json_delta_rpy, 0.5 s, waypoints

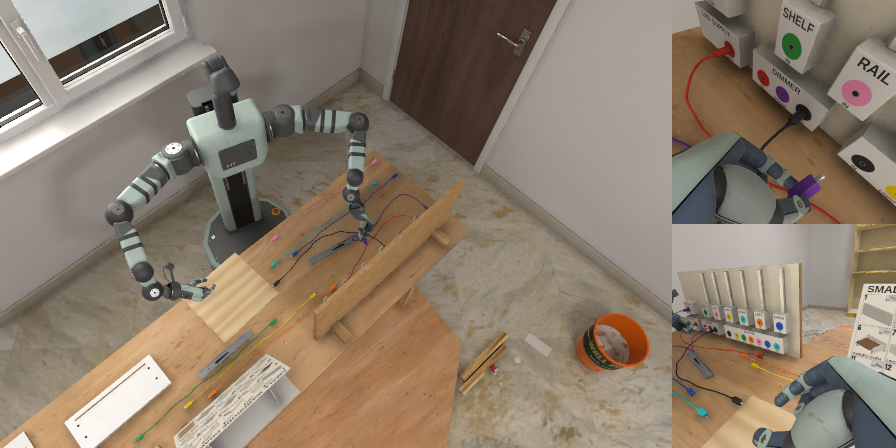R 512 -285 200, -38 69 -62, 87 49 1, 15, tips 13 20 104, 13 59 105, 5 37 62, -8 34 55. L 554 344 94, 65 -49 -58, -16 -83 53, 3, tips 13 -28 105, 13 -48 106, 5 -38 53, -9 -35 48. Base. Camera 1280 -248 1892, -41 25 -88, 45 89 5

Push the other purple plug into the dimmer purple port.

{"right": {"position": {"x": 0.5, "y": -0.1, "z": 0.2}, "rotation": {"roll": 0.0, "pitch": 0.1, "yaw": 0.0}, "grip": 0.19, "thumb": {"thumb_x": -0.5, "thumb_y": -0.2, "thumb_z": 0.0}, "index": {"index_x": -0.5, "index_y": 0.6, "index_z": -0.1}, "middle": {"middle_x": -0.1, "middle_y": -0.5, "middle_z": -0.1}, "ring": {"ring_x": 0.0, "ring_y": 0.1, "ring_z": -0.2}}, "left": {"position": {"x": 13.1, "y": 91.9, "z": -26.7}, "rotation": {"roll": -9.9, "pitch": 9.8, "yaw": 24.6}, "grip": 0.00, "thumb": {"thumb_x": 1.1, "thumb_y": -10.6, "thumb_z": -3.5}, "index": {"index_x": 1.5, "index_y": 10.0, "index_z": -3.5}, "middle": {"middle_x": 0.0, "middle_y": 0.0, "middle_z": -0.2}, "ring": {"ring_x": 0.0, "ring_y": -0.5, "ring_z": -0.5}}, "base": {"forward": -0.1, "left": 0.3, "turn_left": 0.0}}
